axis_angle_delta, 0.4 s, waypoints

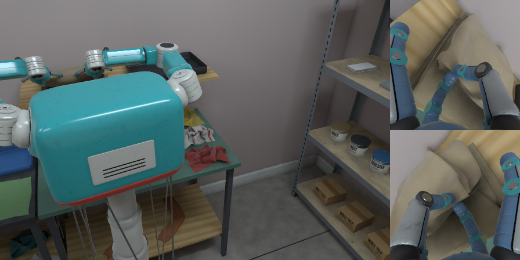R 565 -65 1255, 83 -6 -56, -56 4 -83, 0, tips 0 -9 121, 75 0 122, 0 5 119, -76 0 122. L 585 150 1261, 83 -8 -55, 55 -4 83, 0, tips 0 5 120, 76 0 122, 0 -4 119, -76 0 121. Base. Camera -881 151 1858, 75 -38 -55, -45 -89 0

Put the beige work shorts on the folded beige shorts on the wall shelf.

right position: -1.3 0.1 -1.5; rotation: -0.07 0.90 -0.43 1.9; gripper: 0.0; thumb: 0.0 1.4 -0.9; index: 0.0 0.0 0.0; middle: 0.0 -1.8 -1.4; ring: -0.1 0.0 0.0
left position: -1.3 0.1 -1.5; rotation: 0.27 0.96 0.00 1.7; thumb: 0.0 -1.2 -0.8; index: 0.1 0.0 0.0; middle: 0.0 2.0 -1.5; ring: 0.0 0.0 0.0
base: 0.0 0.0 0.0
